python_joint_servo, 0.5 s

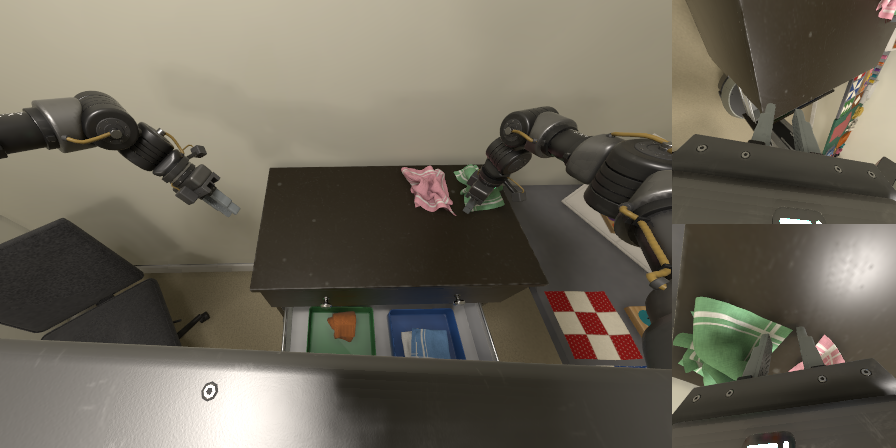R joints 76 32 -95 50 -72 -3 60, 622 -397 411, 2 -2 -100, -74 67 -3, 35. L joints 92 54 -112 97 -50 32 -57, 485 280 533, -16 -59 -79, -21 -76 61, 26. Torso joints 931. Base. Camera 120 3 1050, 54 2 -84, 4 -100 0
right.servo_j([1.324, 0.557, -1.666, 0.866, -1.248, -0.044, 1.055])
right.gripper.move(0.035)
left.servo_j([1.611, 0.935, -1.954, 1.685, -0.874, 0.560, -0.994])
left.gripper.move(0.026)
torso.move(0.931)
base.move(0.000, 0.000, 0.000)

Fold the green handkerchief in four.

right.servo_j([1.303, 0.543, -1.672, 0.832, -1.225, -0.039, 1.038])
left.servo_j([1.611, 0.934, -1.954, 1.683, -0.874, 0.561, -0.995])
